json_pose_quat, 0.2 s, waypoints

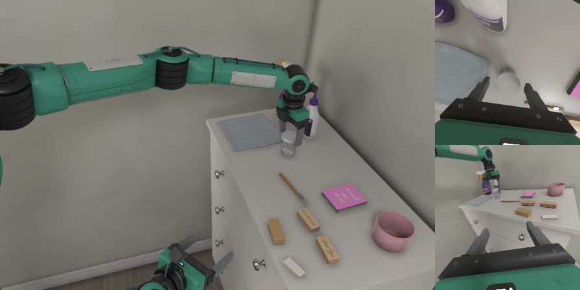R 530 332 1031, 17 96 -22, 98 -17 0, 84. L 539 847 1029, 4 6 -100, 83 -56 0, 78. Camera 784 -104 1715, -38 70 -61, 88 48 0
{"right": {"position": [0.530, 0.332, 1.031], "rotation": [0.403, -0.598, -0.501, -0.479], "gripper": 0.084}, "left": {"position": [0.539, 0.847, 1.029], "rotation": [0.017, -0.884, -0.467, -0.030], "gripper": 0.078}}

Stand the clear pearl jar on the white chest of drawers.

{"right": {"position": [0.529, 0.333, 1.031], "rotation": [0.404, -0.597, -0.499, -0.481]}, "left": {"position": [0.536, 0.845, 1.051], "rotation": [0.019, -0.885, -0.464, -0.034]}}
